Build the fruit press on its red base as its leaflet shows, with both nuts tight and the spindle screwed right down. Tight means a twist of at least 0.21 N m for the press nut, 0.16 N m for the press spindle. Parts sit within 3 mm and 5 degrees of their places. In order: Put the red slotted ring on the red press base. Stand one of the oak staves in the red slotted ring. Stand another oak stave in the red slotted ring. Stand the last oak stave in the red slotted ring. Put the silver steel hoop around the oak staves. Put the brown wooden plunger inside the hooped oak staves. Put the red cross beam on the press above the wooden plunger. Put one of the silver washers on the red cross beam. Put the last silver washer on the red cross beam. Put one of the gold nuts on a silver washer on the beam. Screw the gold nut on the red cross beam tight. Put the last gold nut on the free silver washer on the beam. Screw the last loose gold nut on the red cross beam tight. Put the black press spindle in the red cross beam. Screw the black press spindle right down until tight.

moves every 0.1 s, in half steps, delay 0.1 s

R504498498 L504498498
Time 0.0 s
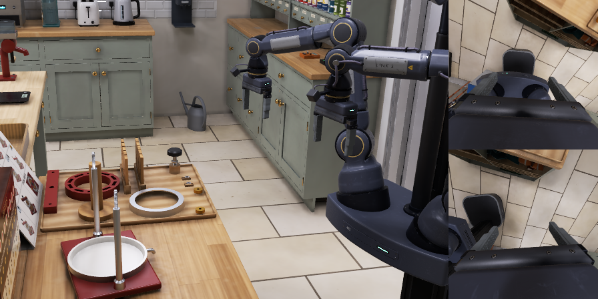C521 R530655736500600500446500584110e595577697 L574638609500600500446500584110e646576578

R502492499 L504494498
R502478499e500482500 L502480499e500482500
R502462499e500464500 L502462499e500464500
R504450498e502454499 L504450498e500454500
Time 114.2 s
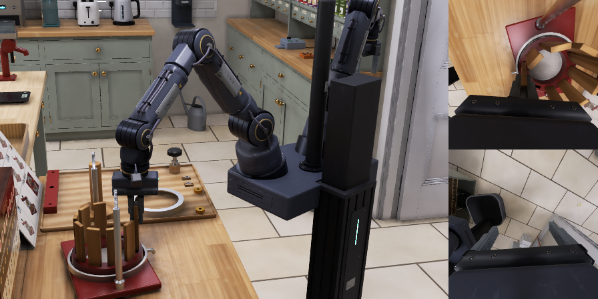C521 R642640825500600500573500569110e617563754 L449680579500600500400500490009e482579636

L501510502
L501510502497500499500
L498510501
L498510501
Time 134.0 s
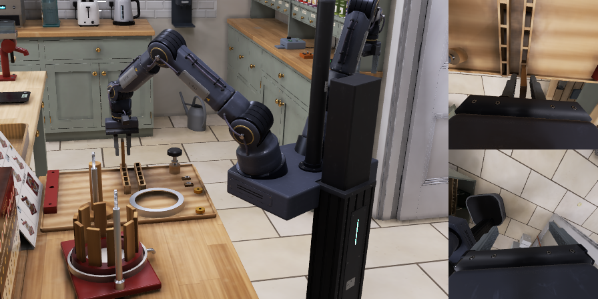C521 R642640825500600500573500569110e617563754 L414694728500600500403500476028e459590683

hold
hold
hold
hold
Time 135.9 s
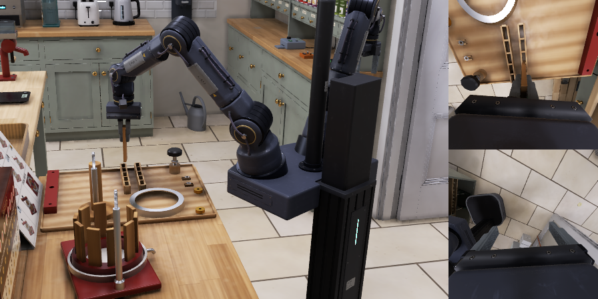C521 R642640825500600500573500569110e617563754 L420676712499600500400499497009e470578669

L533498389500548500500
L531498386500552500500
L527498387500554500500
L526498388499554498500
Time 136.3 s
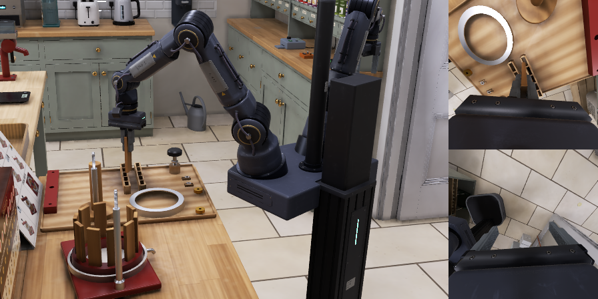C521 R642640825500600500573500569110e617563754 L426676688500600501405500532009e480572657

L525498386497556499500
L523498387498558501500
L519498387500558500500
L519498387500558500500
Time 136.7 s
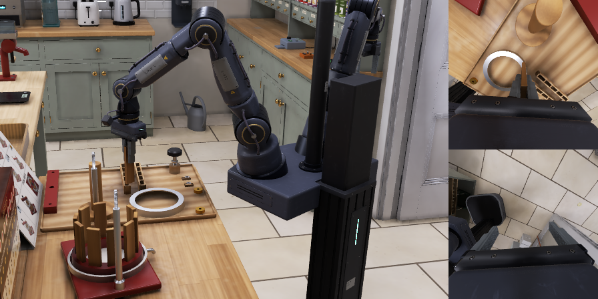C521 R642640825500600500573500569110e617563754 L431676665500600500426500567009e490569651

L515498384500558500500
L513498384498558501500
L511498385497556499500
L510500386499556498500
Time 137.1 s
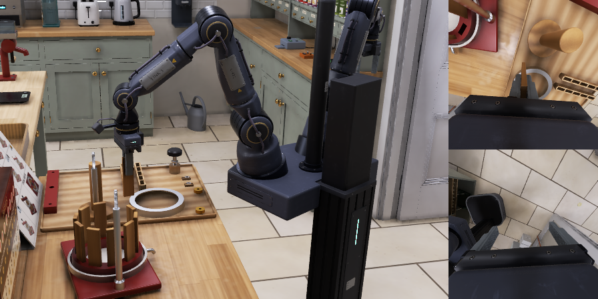C521 R642640825500600500573500569110e617563754 L434676641499600500459500591009e494567649

L506500387500552500500
L504500384500550500500
L503498386498546501500
L501500385498544501500e479522463
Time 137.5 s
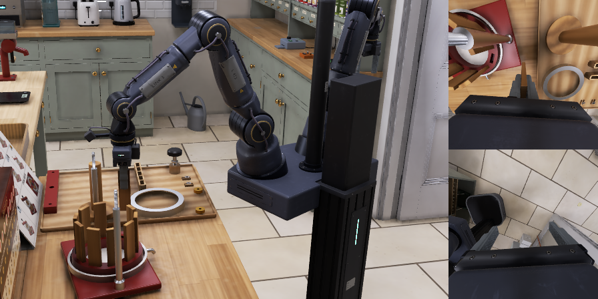C521 R642640825500600500573500569110e617563754 L435676617500600501495499600009e491570646

L499502397500536500500e479526459
L500508409500530500500
L500520442498518501500
L501528470498508501500
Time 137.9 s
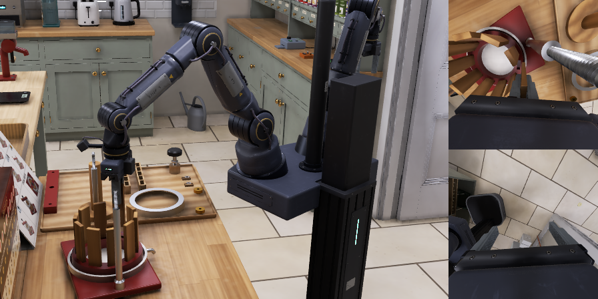C521 R642640825500600500573500569110e617562754 L434677597500600501519499598009e486575638

L502522488
L501508497500502500500
hold
L501498502
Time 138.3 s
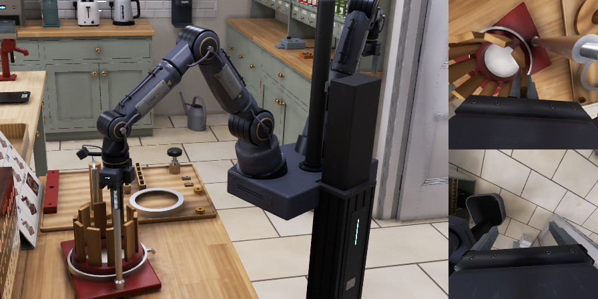C521 R642640825500600500573500569110e617562754 L434681594500600500521500598009e484578635

hold
hold
hold
L501498502
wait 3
L502502499
L503506501
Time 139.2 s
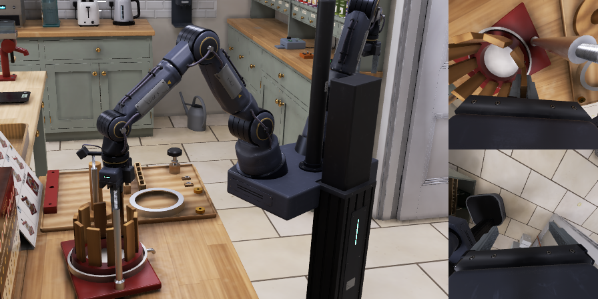C521 R642640825500600500573500569110e617562754 L434681594500600500522500598009e484578635

L501510502
L501512502
L500512500498500501500
L502510499
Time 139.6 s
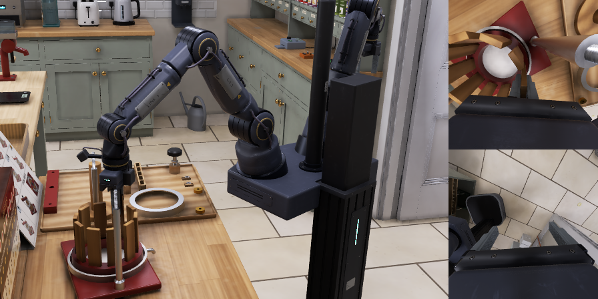C521 R642640825500600500573500569110e617562754 L434683595500600500522500598009e483578635

L502510499
L502510499
L502512499
L503512501
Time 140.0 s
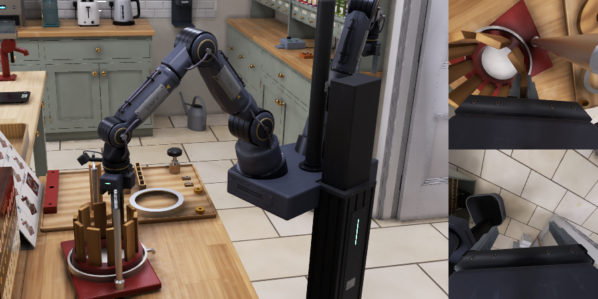C521 R642640825500600500573500569110e617562754 L434686595500600500521500598009e483579634

L501512502
L500510500
L502510499
L502508499
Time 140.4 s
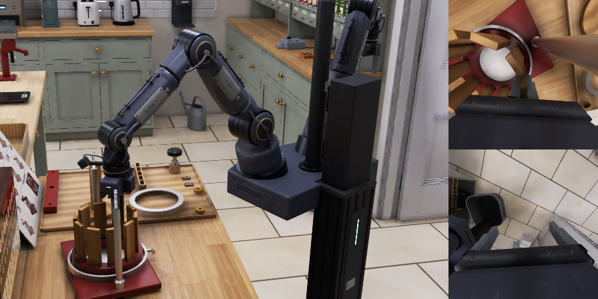C521 R642640825500600500573500569110e617562754 L434688595500600500521500598009e482580633

hold
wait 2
L502502499500500500515
hold
hold
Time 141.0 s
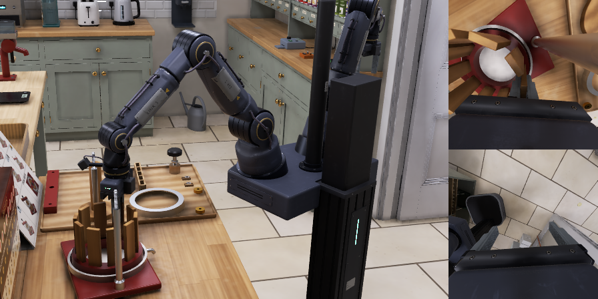C521 R642640825500600500573500569110e617562754 L434688595499600500521500598009e482580633

hold
hold
hold
L501484502
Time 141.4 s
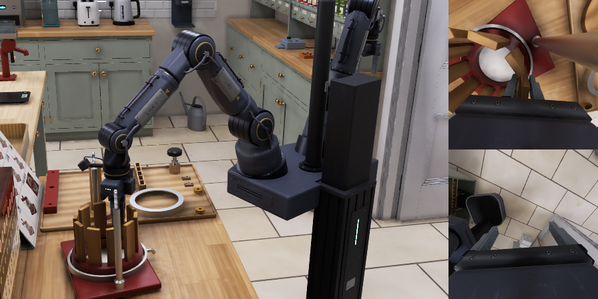C521 R642640825500600500573500569110e617562754 L435689595500600500521500598024e482581633

L500458500
L501432508
L502416527
L503422555502504499500
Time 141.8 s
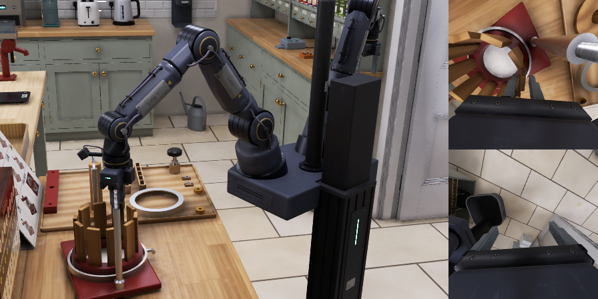C521 R642640825500600500573500569110e617562754 L435679596500600499521501598024e484577636

L502456585504506498500
L504492606504508498500
L509508613504508498500
L515512615506508498516
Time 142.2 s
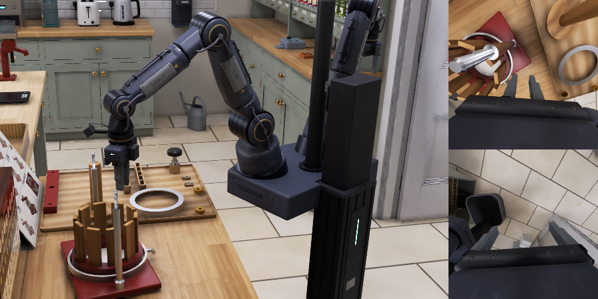C521 R642640825500600500573500569110e617562754 L435672614500600501526499597024e491570644

L519516611506508498500
L523522609506510500500
L526526606506510500500
L530528605506510498500
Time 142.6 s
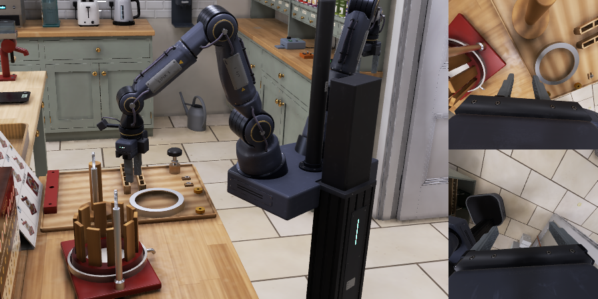C521 R642640825500600500573500569110e617562754 L440676638501600505532495595040e496567648

L534532605506510498500
L537536602504510498500
L541540600504510498500
L544544598506510498500
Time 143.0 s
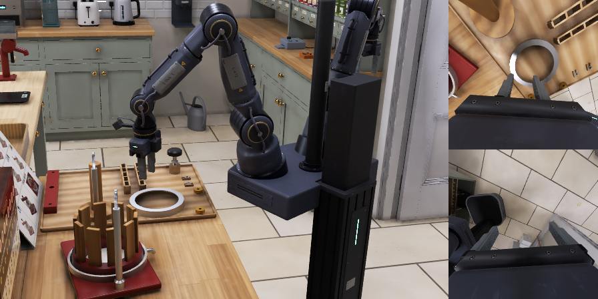C521 R642640825500600500573500569110e617562754 L447683659503600507539492592040e497566650

L547546595506508498500
L546548587504508498500
L541548574504506498500e452522498
L532548558504504498500
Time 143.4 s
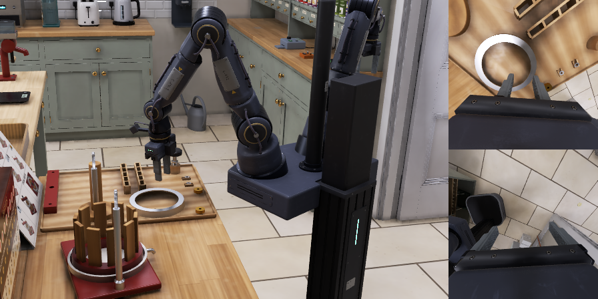C521 R642640825500600500573500569110e617562754 L456693678505599509544490589040e491568650

L520544533
L511534515
L503516503
hold
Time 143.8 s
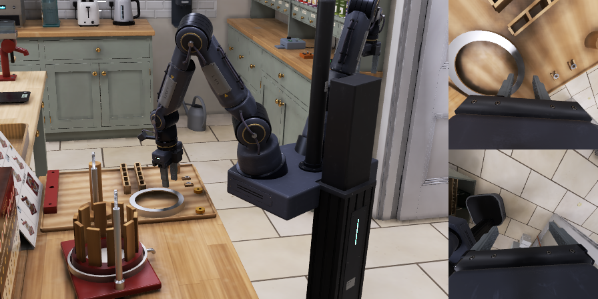C521 R642640825500600500573500569110e617563754 L460701685506599510545488589040e481573651

hold
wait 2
L498500496
hold
hold
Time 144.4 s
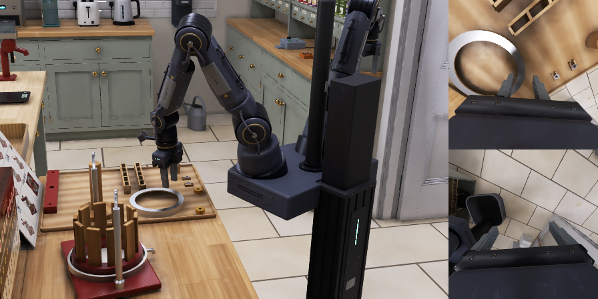C521 R642640825500600500573500569110e617563754 L460701685505599510545488589040e480574651

hold
L501520497
L501538497
L502544499
L500534500
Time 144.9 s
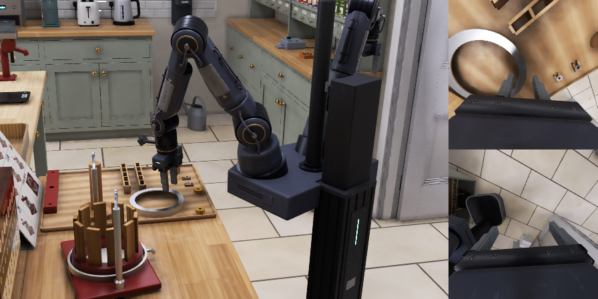C521 R642640825500600500573500569110e617563754 L460706684506599510545488589040e474578652

L502518499
hold
hold
L499500498501502502460
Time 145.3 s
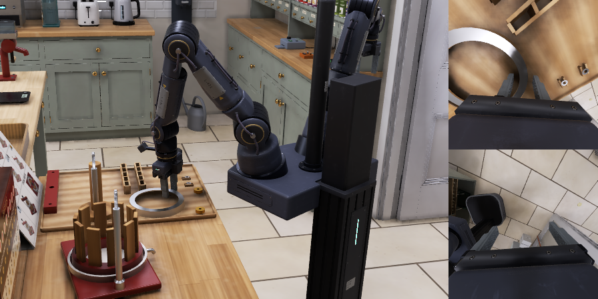C521 R642640825500600500573500569110e617563754 L460710684506599510545488589040e472579653

hold
L502500499500500500500
L502498499
hold
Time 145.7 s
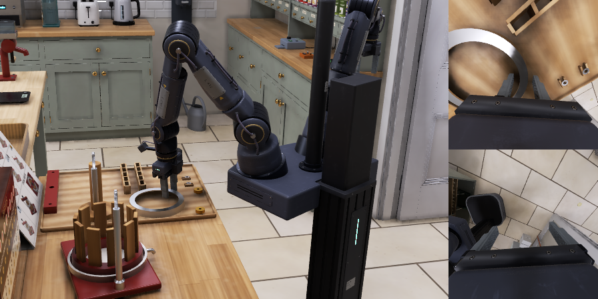C521 R642640825500600500573500569110e617563754 L460710684505599511546488588033e472579653

hold
hold
hold
L499472498
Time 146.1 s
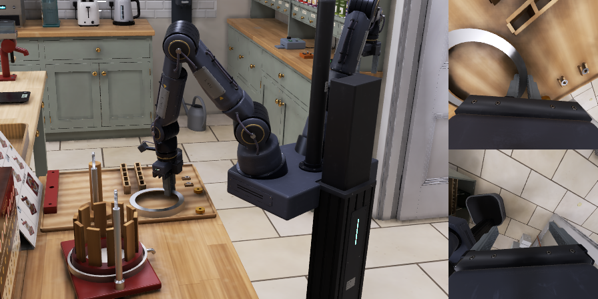C521 R642640825500600500573500569110e617563754 L460710685505599511545488588016e472579653

L499440498
L500410489
L502396480
L503396460
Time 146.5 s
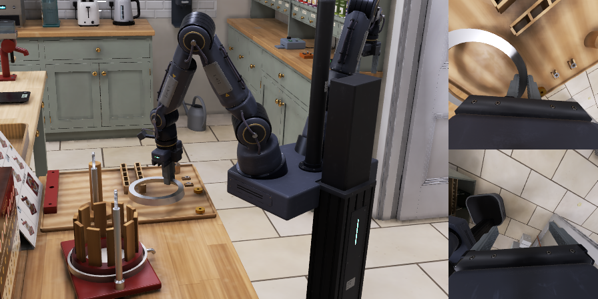C521 R642640825500600500573500569110e617563754 L460697683505599511545488588016e483573650

L504408440500502500500
L502430415
L500450400500502500500
L500464390
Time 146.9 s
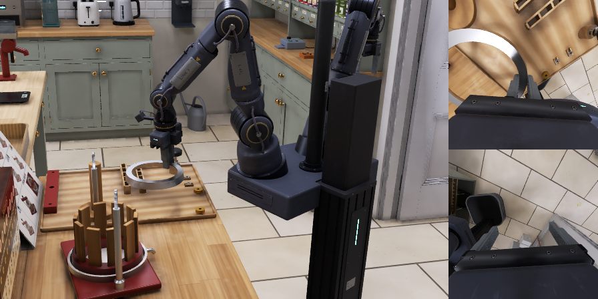C521 R642640825500600500573500569110e617563754 L460680670505599511546487588016e506563652

L499470386497502499500
L495474387497502499500
L493474388
L489474388498502501500
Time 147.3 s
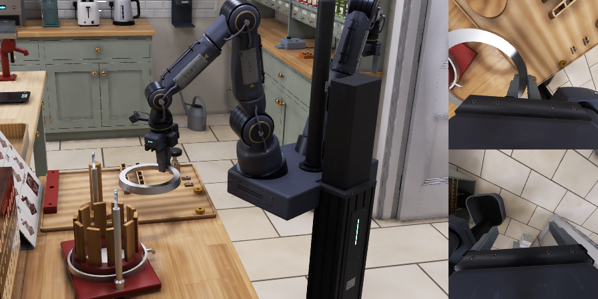C521 R642640825500600500573500569110e617563754 L459672644506599512547487587016e511562655

L487472389
L481472389498502501500
L477472391
L469472392498502501500
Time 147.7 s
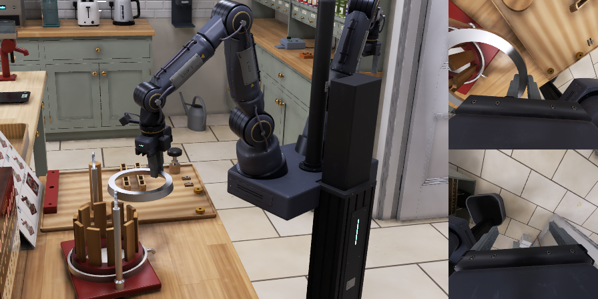C521 R642640825500600500573500569110e617563754 L456667624506599512548487587016e506563653

L463472394
L453472400498502501500
L445476408e445536455
L447502429496502502500
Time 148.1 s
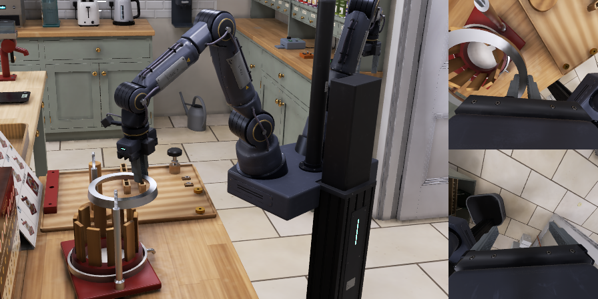C521 R642640825500600500573500569110e617563754 L447662602506599512550487586016e495568647

L460532449
L477544475498500501500
L490540491
L498524501
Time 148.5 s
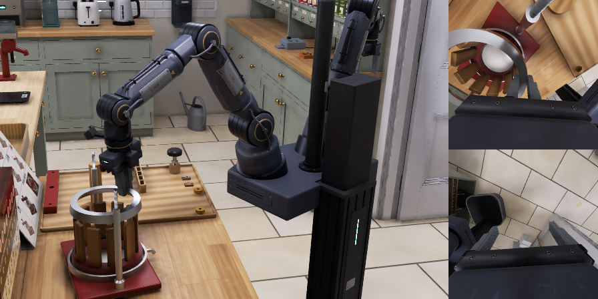C521 R642640825500600500573500569110e617563754 L440668593506599511550487586016e485576639

hold
hold
hold
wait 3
L503498501498500501500
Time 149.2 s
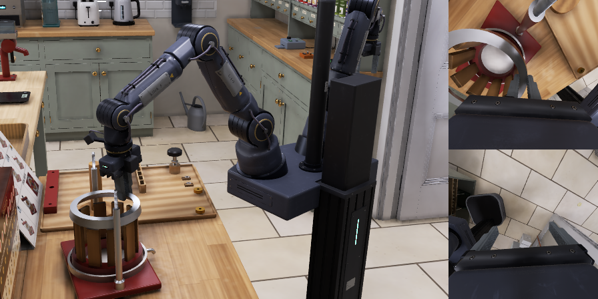C521 R642640825500600500573500569110e617563754 L440670593506599511550488586016e484576638

hold
hold
hold
L500500500
L498504501
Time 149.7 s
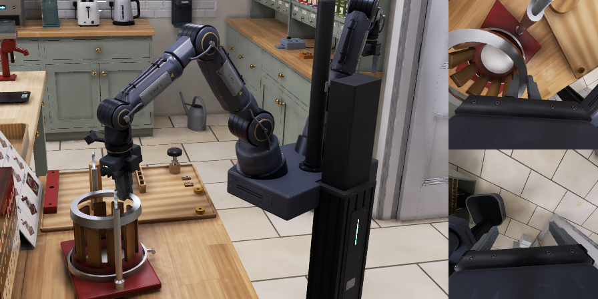C521 R642640825500600500573500569110e617563754 L440670594506599511550488586016e484576638

L498508501
L497510499
L499510498
L499508498
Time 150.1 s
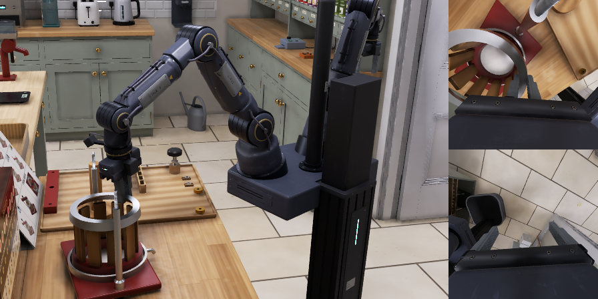C521 R642640825500600500573500569110e617563754 L440673594506599511550488586016e483577638

L501508497
L502510499
L502510499
L501510502
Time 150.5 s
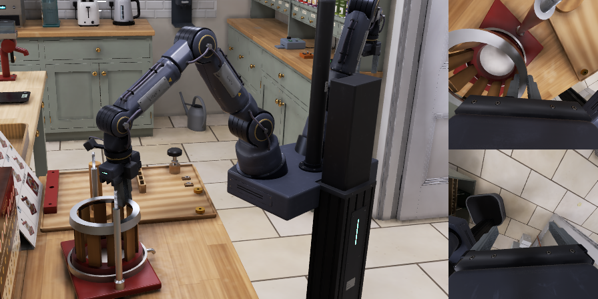C521 R642640825500600500573500569110e617563754 L440675593506599511550488586016e483578637

L502508504
L503508503
L503506503
hold
